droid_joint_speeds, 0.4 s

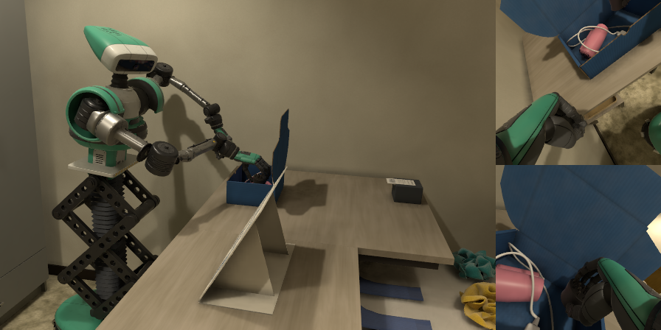R joints 69 11 -80 87 8 -71 81, 586 101 903, 34 12 -93, 94 3 35, 47, tips 16 17 124, 21 78 125, 4 81 126, -12 74 122, -27 76 109. L joints 32 111 -46 129 82 -47 33, 346 388 900, -29 0 -96, -96 -1 29, 0, tips 14 -42 123, 22 -50 126, 4 -50 126, -12 -51 122, -27 -53 109. Torso joints 256. Base. Camera 873 -1716 1462, -17 95 -27, 98 19 3

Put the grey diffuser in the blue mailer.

[-0.13, -0.04, -0.10, -0.18, -0.22, 0.16, 0.12, 0.66, 0.000, 0.000, 0.000, 0.000, 0.000, 0.000, 0.000, 0.000, 0.000, 0.000, 0.000, 0.000, 0.000, 0.000, 0.000, 0.00, 0.00, 0.00, 0.00, 0.00, 0.00, 0.00, 1.00, 0.000, 0.000, 0.000, 0.000, 0.000, 0.000, 0.000, 0.000, 0.000, 0.000, 0.000, 0.000, 0.000, 0.000, 0.000, -0.001, 0.000, 0.000, 0.000]
